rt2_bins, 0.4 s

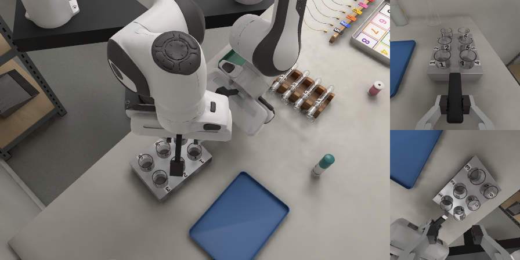R 730 12 960, 0 0 -100, -24 -97 0, 50. L 650 105 861, 46 -75 -47, -86 -52 0, 20. Camera 1028 -18 1589, -44 9 -89, 17 99 1

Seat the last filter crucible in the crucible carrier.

0 128 128 128 128 128 128 97 145 136 128 128 128 142 255
